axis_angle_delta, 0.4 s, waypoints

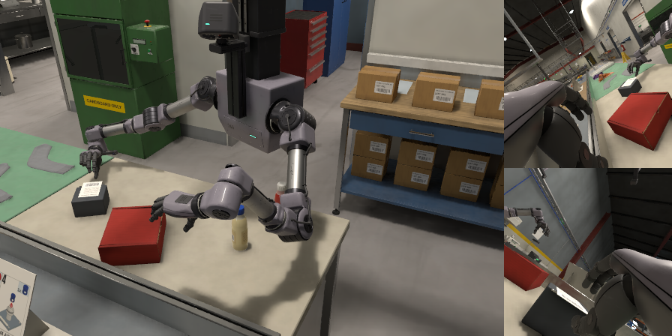R 463 -521 95, 46 70 -55, 30 45 84, 43, tips 15 18 124, 23 75 125, 5 75 125, -11 40 66, -27 38 59. L 534 225 287, 8 -45 -89, -34 83 -44, 66, tips 15 -6 124, 24 -87 126, 5 -87 125, -14 -87 122, -36 -87 109. Base. Camera 1007 1059 966, -59 -64 -49, -73 68 -1

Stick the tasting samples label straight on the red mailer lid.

right position: 2.2 3.4 -1.4; gripper: 2.9; thumb: -0.1 0.7 0.0; index: -0.1 -1.0 0.0; middle: 0.0 -1.0 0.0; ring: 0.0 0.0 0.0; little: 0.0 0.0 0.1
left position: 0.0 0.0 0.0; gripper: 6.6; thumb: 0.0 -0.1 0.0; index: 0.0 0.0 0.0; middle: 0.0 0.1 0.0; ring: 0.0 0.1 0.0; little: 0.0 -0.1 0.0
base: 0.0 0.0 0.0
